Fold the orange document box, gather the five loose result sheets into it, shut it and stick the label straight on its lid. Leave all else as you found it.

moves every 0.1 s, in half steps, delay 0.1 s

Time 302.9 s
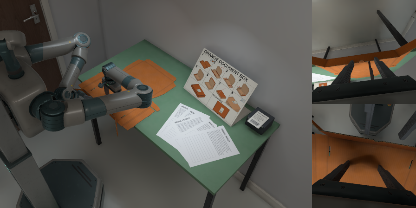C548 R437854578498600501431498572110e484772510 L410843566545577545431498572079e393766611

R583404510531502528500e532480428 L537490531443502556500e378408615
R600418508537502534500e546492364 L532518521452502546500
R611430507542502537500e537508356 L522546511463500532500
R621442505545502540500e524524361 L512566505472500524500
R623450506546500541500e510540388 L505570504479500519500
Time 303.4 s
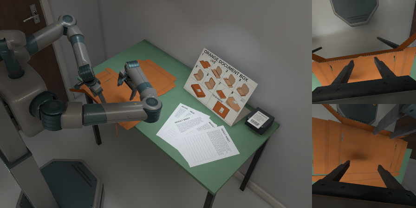C548 R458835581475593527436463568110e495768484 L417846572513598513432499573079e372750633

R623458509548500543500e499552413 L502554504492500506500
R624464510548502543500 L499536502506500492500
R623474509546502541500 L499520502515500482500
R619484508546502541500 L497514500519500480500
R600502511540500536500 L497514500518500481500
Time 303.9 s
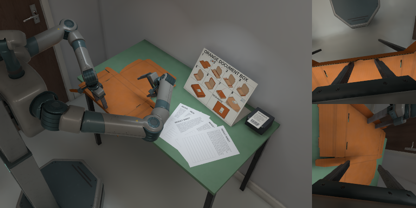C548 R487827583448565555456424548110e495778465 L418856573514598513432500573079e371758634

R580522517534500531500 L497516500516500484500
R560536519528500526500 L497514500514500486500
R521540531520502517500 L497510500511500491500
R478536545511502509500
R447532557
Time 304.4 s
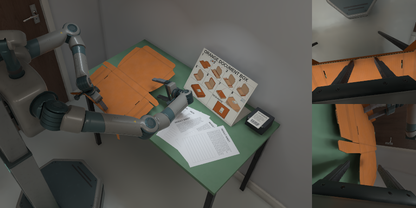C548 R503832587437538568474407527110e490792477 L418858573524594524432499573079e374763630

R439528561e483518543
R439530561498500499500e483516543
R440530559e483516543 L497502500500500500500
R456522544
hold
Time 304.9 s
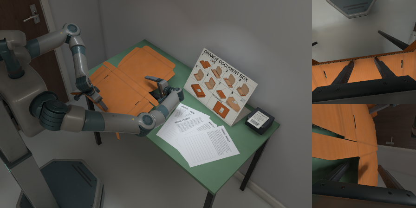C548 R490839600437537568475407527110e485797485 L418858573525594524432499573079e375763630

hold
R496498499
hold
hold
hold
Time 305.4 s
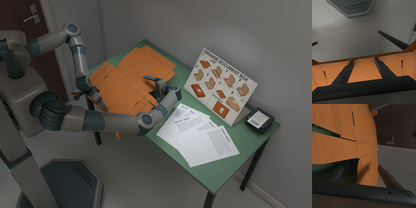C548 R488840602437537568475407527110e485798486 L418858573525594524432499573079e375763630

hold
R496496502
hold
hold
hold
R496498499 L497482503481500520500
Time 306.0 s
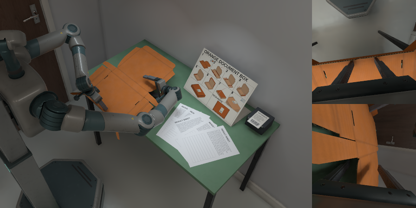C548 R488840602437537568475407527110e485798486 L418858573525594524432499573079e375763630

L505460507465500539500
L539434522464500537500
L576424534473500527500e492436509
L604438550483500514500e512460495
L616464560489498509500e527486483
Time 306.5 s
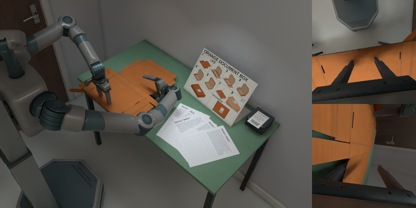C548 R488840602437537568475407527110e484798486 L426848578503600504432499574079e370753634

L612506565493498505500e536520473
L599538559e540540468
L563552540
R496496499503498497500 L529550519
R485496490516488477500 L503546505
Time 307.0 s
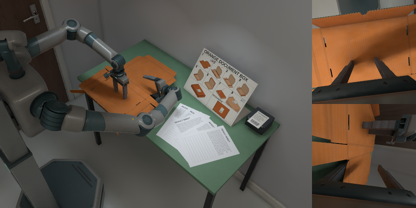C548 R488840602437537568475407527110e485798486 L448852589499600499432500573079e377755629

R473494480532478459500 L499544502
R465492473543472445500 L497538500
R466494472546468442500
R469500472546466439500e501510464
R472508474544464441500e499508470
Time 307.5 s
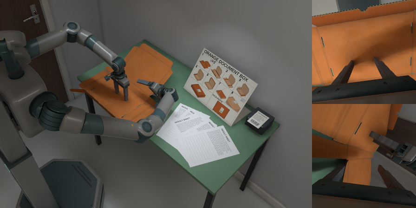C548 R483841597438540567442419494111e485802478 L448856590500600500431500573079e378759628

R473514473543464439500
R473520473543464439500
R476524475543462439500
R482528475543460439500 L496524499500502500500
R484532476543458439500e493514486
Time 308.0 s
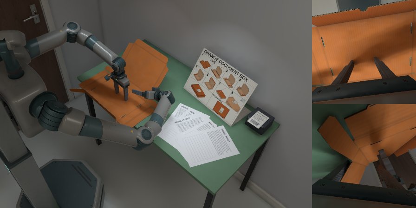C548 R479845590440545566420462453111e484805470 L448856590500600500431500573079e378759628

R485532477540460442500
R487524484526472459500
hold
hold
hold
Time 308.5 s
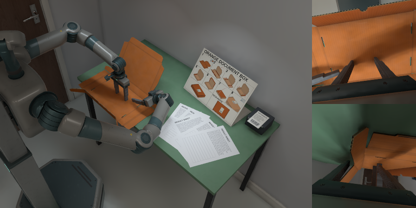C548 R478849587441549564427500432111e483807466 L448856590500600500431500573079e378759628

hold
R499508502498498499460
R502514504498498499460
R502516504498498499460
R497514500499498502460
R496510499499500502460
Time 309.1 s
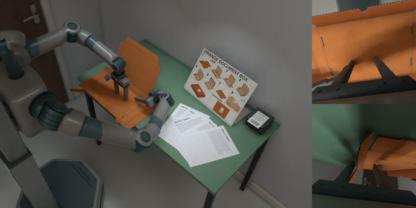C548 R479850587440550563427500431070e483808468 L448856590500600500432500573079e378759628

R494510498497500500461 L494520498
R496520499498502499500 L490496499
R495532496 L486470498
R497534497 L486466498
hold
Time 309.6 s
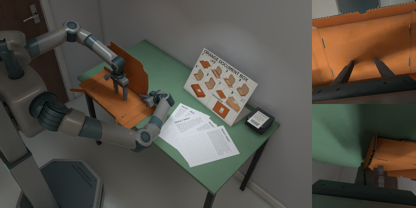C548 R479851587440549563428500431003e482808469 L447853590500600500432500573079e377758629

hold
L499500502
hold
R497534497497500500500 L493496505498500499460
R497534497493500505500 L463478529498500490460e447476542
R498536499488500511500 L429460558497500482460
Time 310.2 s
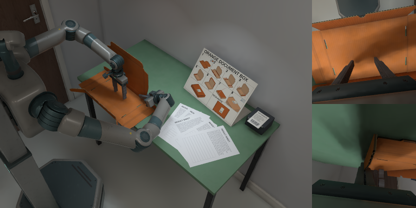C548 R479851587440549563428500431003e482808469 L446851590500600500432500573079e376756630

R498536499486500514500 L404450581495500475461
R497536500483500514500 L399454590493502474500
R500536500483500514500 L402462598492502475500e319488576
R500536500481500513500 L410468605492502475500e315490559
R500534500481500513500 L416476613492504475500
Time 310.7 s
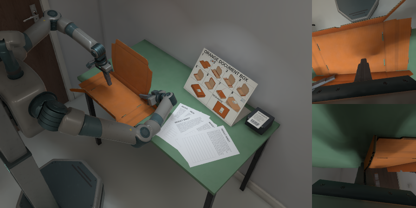C548 R479851588434548558429485432003e482807476 L427842606518598497434515574000e344750648

R498534499483500512500 L427482619492504475500
R498534499 L445488629489504475500
R497534497493500502500 L465494635491504477500
L498498636492502478500e430520499
L532504631494502482500e483522499
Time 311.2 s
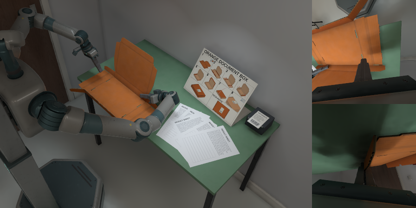C548 R480851588430546554431472433003e482805482 L412838631535593490440531574000e306753654

R497534495498500496500 L571506614496502486500e547526500
L593514591e582528498
L581530549501500496500e581526497
L549550513
L523560491
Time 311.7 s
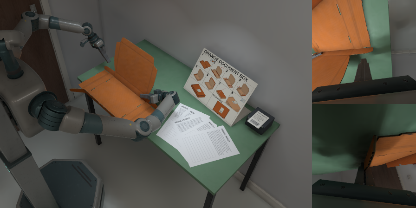C548 R480851589429546554431471434003e482805482 L424840658546588485446541573000e313758653

L513562482
L492544472
L472522461
R495534496 L456504456
L453498456
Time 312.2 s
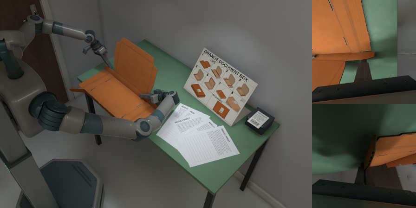C548 R480851589429546554431471434003e482805482 L425851654546588486446541573000e315763653

L469500469
hold
L497502495
hold
hold
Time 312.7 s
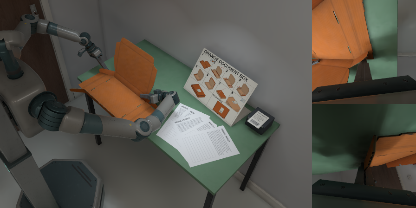C548 R480851589429546554431472434003e482805482 L419851648546587486446541573000e308762653

hold
hold
L504500501
Le510494501
L504500501
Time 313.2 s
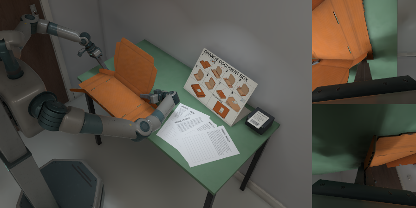C548 R480851589429546554431472434003e482805482 L419851648546588486446541573000e308763653

hold
hold
hold
R495534496503500490500 L486500460
R494534495508500484500 L476500420
R492532494514500480500 L489500392
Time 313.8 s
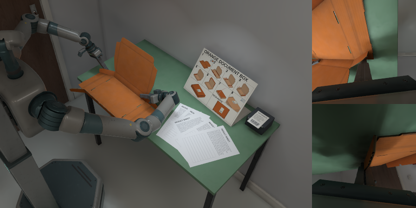C548 R480851589430546554431472433003e482805482 L419851646546588486445541573000e308761653

R492532494514500480500 L518500390
R492532494514500480500 L553500406e568508497
R494532495513500482500 L577500426e588504495
R494532495509500486500 L597500459
Re495510491 L599496484
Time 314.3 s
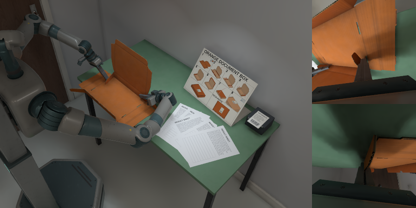C548 R479851588436548560428490431003e482807474 L424851625546588486445540573000e316762653

L549474488496500502500
L482450475493500505500
L425446461491500508500
L402456455489500509500e427468512
L393472453487500510500e423478508
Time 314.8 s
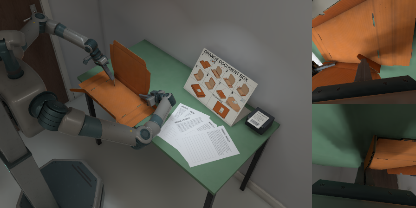C548 R479851588437549561428493431003e482807472 L432846620544588484445541572000e323759652

L391482453485502511500e420484506
L389488452485502511500e417490503
L388492451487502513500e419496500
R497532497500500497500 L388496451487500513500e423500496
R495532496502500494500 L389500449487500513500e421498494
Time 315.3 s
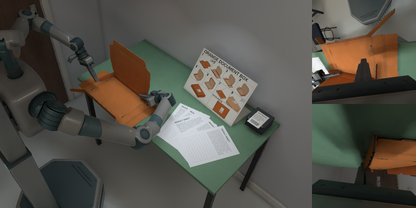C548 R479851588437549561428493431002e482807472 L406840608537589475441544568000e305755653

R495532496504502493500 L389504449488502511500
L390506447488502511500
R495532496501500496500 L391510446489502509500
L400516445491500508500
L430528460
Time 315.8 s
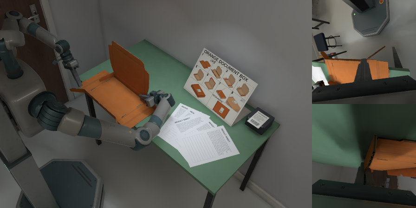C548 R479851588439549562428497431002e482807470 L381840596530589467438545565000e286756651

L465538476
L495550496e509518502
L511554512501500498500e519518503
L524540543512500489500
L532518574525500479500
